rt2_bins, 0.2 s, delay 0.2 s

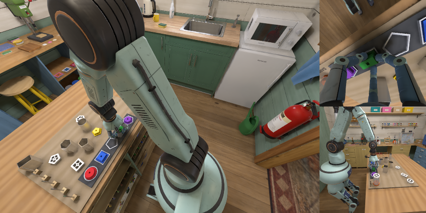R 341 -58 39, 1 -1 -100, 88 48 0, 25, tips 0 -23 146, 14 8 144, -18 13 146. Base. Camera 2 141 669, 24 -57 -78, -92 -39 0

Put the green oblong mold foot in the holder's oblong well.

0 128 128 137 127 128 127 156 128 124 128 132 131 129 125 129 128 128 128 128
